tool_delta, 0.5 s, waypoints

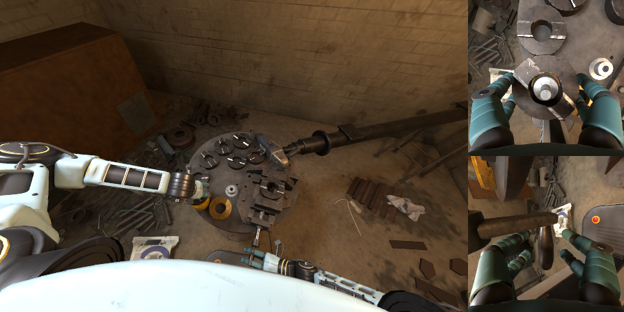R 60 759 39, -80 54 26, 51 84 -17, 46, tips 19 -31 131, 19 31 131, -19 31 131, -19 -31 131. L -158 615 258, -4 95 31, 99 0 12, 90, tips 19 52 132, 19 -54 132, -19 -53 132, -19 52 132. Base. Head 9 54. Camera 1472, 0 81 59, 100 0 0

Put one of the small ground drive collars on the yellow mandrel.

R500500502500500500500t500500500i500500500m500500500r500500499 L487500534500501500485t499470499i502547495m502548494r502453493 B500500500
